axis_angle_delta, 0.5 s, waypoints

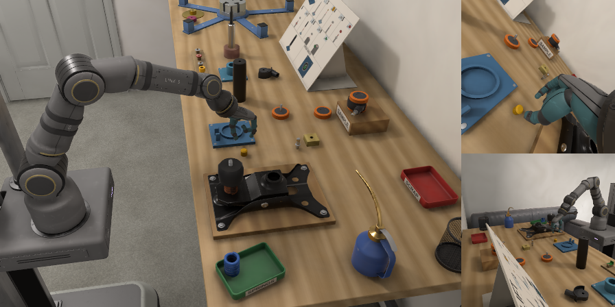R 573 148 73, 0 0 -100, 99 10 0, 20, tips 13 17 104, 13 62 105, 6 36 62. Base. Camera 392 -816 817, 11 76 -64, 99 -15 -1

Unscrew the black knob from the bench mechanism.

position: 0.0 0.0 0.0; rotation: 0.43 0.85 0.30 0.1; gripper: 5.3; thumb: 0.0 -2.0 0.0; index: 0.4 2.0 0.0; middle: -0.2 2.2 3.4
base: 0.0 0.0 0.0
